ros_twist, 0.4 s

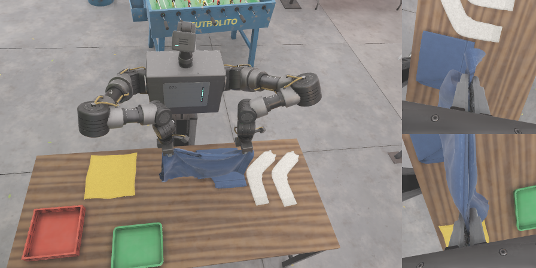R 356 -95 1183, 0 9 -100, 100 1 0, 4. L 373 265 1183, 0 18 -98, 100 1 0, 5. Base. Camera 978 -104 2239, -56 13 -82, 12 99 8

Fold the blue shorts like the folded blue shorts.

right_twist: {linear: {x: 0.000, y: 0.000, z: -0.091}, angular: {x: 0.00, y: 0.00, z: 0.00}}
right_gripper: {position: 0.000}
left_twist: {linear: {x: 0.002, y: 0.000, z: -0.090}, angular: {x: 0.00, y: 0.00, z: 0.00}}
left_gripper: {position: 0.002}
cmd_vel: {linear: {x: 0.000, y: 0.000}, angular: {z: 0.000}}
